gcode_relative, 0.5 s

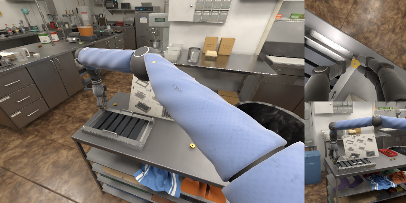R 937 215 63, 0 0 -100, 100 1 0, 17, tips 0 -23 176, 15 16 177, -15 17 178. Head -9 35. Camera 145 -14 634, 80 -12 -58, -15 -99 0

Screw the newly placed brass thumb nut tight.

G91 G1 X-0.7 Y-0.3 Z0.4 A-0.5 B0.2 C54.3 S32.9
M100 (thumb) 0.0 -5.4 1.3
M100 (index) 0.0 8.9 1.1
M100 (middle) 0.0 8.0 0.2
